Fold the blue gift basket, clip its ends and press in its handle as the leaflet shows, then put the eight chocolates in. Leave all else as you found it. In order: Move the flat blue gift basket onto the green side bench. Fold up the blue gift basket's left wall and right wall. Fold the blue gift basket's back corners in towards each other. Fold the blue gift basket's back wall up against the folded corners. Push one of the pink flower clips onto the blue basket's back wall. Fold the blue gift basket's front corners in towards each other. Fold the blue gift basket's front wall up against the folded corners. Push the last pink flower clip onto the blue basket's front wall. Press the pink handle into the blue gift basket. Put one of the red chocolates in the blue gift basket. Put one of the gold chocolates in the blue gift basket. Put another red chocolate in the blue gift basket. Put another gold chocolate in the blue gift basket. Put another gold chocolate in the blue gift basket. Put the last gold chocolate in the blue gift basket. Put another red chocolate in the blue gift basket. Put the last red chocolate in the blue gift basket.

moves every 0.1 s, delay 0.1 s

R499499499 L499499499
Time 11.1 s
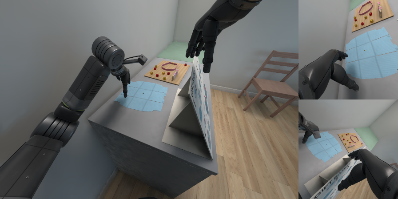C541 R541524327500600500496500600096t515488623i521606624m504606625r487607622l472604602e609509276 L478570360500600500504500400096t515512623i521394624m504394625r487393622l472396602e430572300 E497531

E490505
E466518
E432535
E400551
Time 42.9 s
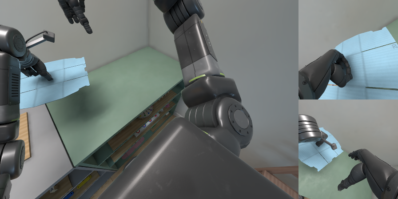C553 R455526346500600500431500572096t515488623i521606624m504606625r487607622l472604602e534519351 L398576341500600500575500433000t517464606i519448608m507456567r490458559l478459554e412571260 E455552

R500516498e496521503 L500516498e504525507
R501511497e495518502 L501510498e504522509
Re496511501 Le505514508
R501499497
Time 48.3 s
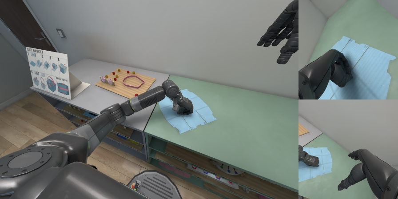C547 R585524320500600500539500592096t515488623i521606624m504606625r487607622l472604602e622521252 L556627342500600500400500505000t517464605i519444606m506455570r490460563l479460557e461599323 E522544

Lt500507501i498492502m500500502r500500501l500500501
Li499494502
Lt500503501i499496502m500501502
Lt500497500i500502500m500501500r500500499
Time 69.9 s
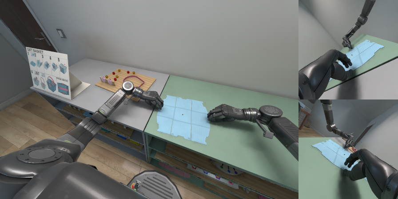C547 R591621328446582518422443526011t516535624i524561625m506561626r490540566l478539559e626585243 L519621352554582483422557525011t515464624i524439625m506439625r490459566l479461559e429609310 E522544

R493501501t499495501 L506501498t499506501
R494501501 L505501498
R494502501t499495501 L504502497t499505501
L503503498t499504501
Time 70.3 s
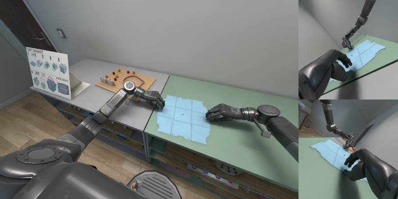C547 R589621329446582518422443526013t515533624i524561625m506561625r490540566l478539559e626585243 L521621352554582482422557526014t516467624i524439625m506439625r490459566l478461559e431609311 E522544

Rt500497501
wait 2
R497500500 L502500498
R497495500500500501500 L502496498499500499500t499502501
R497490501500500502500t500499501 L502490499
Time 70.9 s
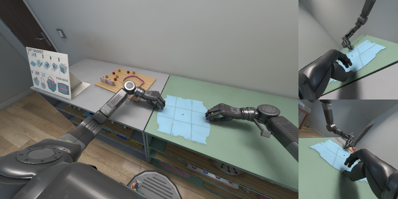C547 R589620329446582518422443526015t515531625i524561625m506561625r490540566l478539559e626585243 L521620351554582482422557526015t515469624i524439625m506439625r490459566l478461559e431609311 E522544

R497484500501500502500e504493500 L502484499500500498500
R497481499501499502500t500502500 L502480498500500498500t500498500
R496481499501500502500t500504499 L502481497500500497500t500496499
R495482501501500502500t501505499 L503482498t500495499
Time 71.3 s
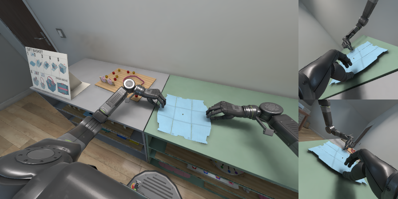C547 R588615329444581518423441525019t514527626i524561625m506561625r490540566l478539559e627583242 L522615351556581482423558525019t514473626i524439625m506439625r490459566l478461559e430608311 E522544

R494482501501500502500t501506499 L505483498499500498500t501494499
R493484501t501506499 L506485497499500498500
R494489501500500502500t501506498 L505489497t501494499
R499501500500500500500 L500501498
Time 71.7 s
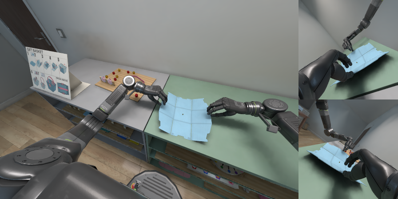C547 R586609330442579519425439525016t515530625i524561625m506561625r490540566l478539559e628581242 L524609350558580481424561524017t514470625i524439625m506439625r490459566l478461559e431607312 E522544

R503513498t500505498 L496513500500500501500
R505519497499500498500t500503499 L494520501500500502500t501495499
R504519497t500500499i500504500m500503500 L495519501t502497498i500498500m500498500
R506516497t501498500m500504500 L493516501500501501500t501500498i500496500m500496500
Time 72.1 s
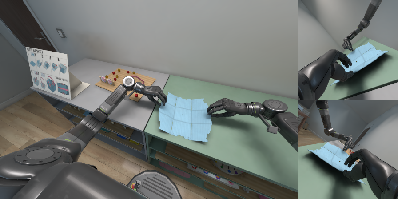C547 R588611329443580519424440525014t515532624i524561625m506561625r490540566l478539559e627582242 L522611351557580482424560525015t514469625i524439625m506439625r490459566l478461559e431608312 E522544

R509513496500500499500 L490512501
R508506497t501498500 L491506501t500503500
Rt500497501 L495502500t500503501
Lt500503501
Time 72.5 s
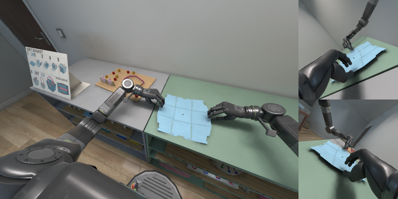C547 R590617328444581519423441525019t516531624i524565625m506565626r490540566l478539559e627584241 L519616351556581481423559525019t515469623i524435625m507435625r490459566l478461559e429609310 E522544

hold
R500500499
hold
hold
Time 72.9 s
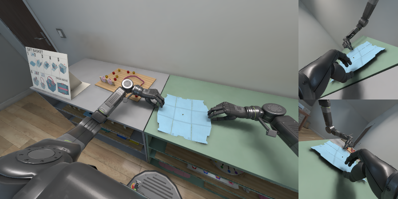C547 R591617328444581519423441525022t515528625i524565625m506565626r490540566l478539559e627584241 L519617351556581481423559525022t515471624i524435625m507435625r490459566l478461559e429609310 E522544

R500499499
hold
R500500499
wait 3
R500504499502500506500 L499505500499500495500
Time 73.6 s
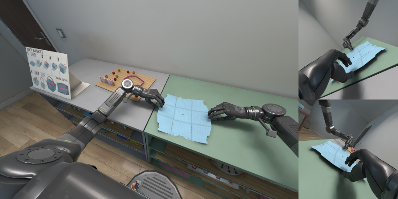C547 R591617328444581519423441525022t515528625i524565625m506565626r490540566l478539559e627584241 L519617351556581481423559525022t515471624i524435625m507435625r490459566l478461559e429609310 E522544

R500508499503500510500 L500509500497500490500
R496509500502500508500 L504509499497500492500e505508493
R491503502 L509503497499500496500e505503498
R490500503501500501500 L510500496
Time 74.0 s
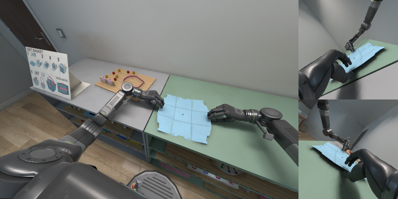C547 R590620328437575521429434524022t515528625i524565625m506565626r490540566l478539559e624588242 L520619351563575479429567523022t515472624i524435625m507435625r490459566l478461559e431611308 E522544

R491499502 L508499496
R495498501500500500500 L504497498
R498496500t500504500i500498501m500497500 L500496499t500498500i500502500m500503500
R499494499t500506500i500496501m500495500 L499494499t500495500i500505500m500505500
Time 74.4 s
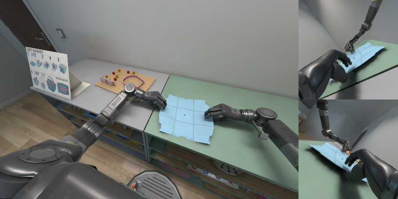C547 R587620329436574521430433523021t515529625i524565625m506565626r490540566l478539559e624589243 L523620350564574479430567523022t515472624i524435625m507435625r490459566l478461559e433612308 E522544

R499492499t500506500i500495500m500495500 L499493499m500505500
R499492499t500506500i500493500m500494500 L500492499t500496500i500505500m500506500
R500493499t500506500i500493500m500494500 L499493500t500496500i500505500m500506500
R500494499t500506500i500494500m500494500 L500494500t500496500i500505500m500506500
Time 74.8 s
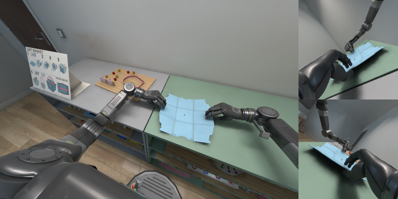C547 R587617329436574521429433523010t515535625i524560626m506560626r490540566l478539559e624588242 L523617350564574479430567523012t515467624i524440625m507440626r490459566l478461559e432611309 E522544

R500495499t500506499i500493499m500494499 L500495499t500496500i500505500m500506500
Rt500502499i499496499m500498499 L499497499t500496500i500505500m500505500
Rt501511496i498493498m500495497r500500499l501500499 Lt500496500i500505500
Rt502522491i497490496m499491495r500500497l501500497 Lt500496499i499502499m499503498
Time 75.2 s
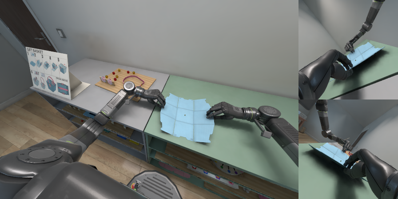C547 R587616329436574521430433523001t515539625i525554626m506554626r490540566l478539559e625587242 L523616350564574479430567523002t515463624i524446626m507447626r490459566l478461559e432611309 E522544

Rt503528486i497486493m499488493 Lt501486495i498506497m499507496r500500498l501500498
Rt503526487r500500497 Lt501484493m499508495r500500497
R500500499t503526488i496486494m499488494r500500497l501501497 Lt501492497i499502499m500504498l501500497
Lt500497499i500501500m500502499r500500497
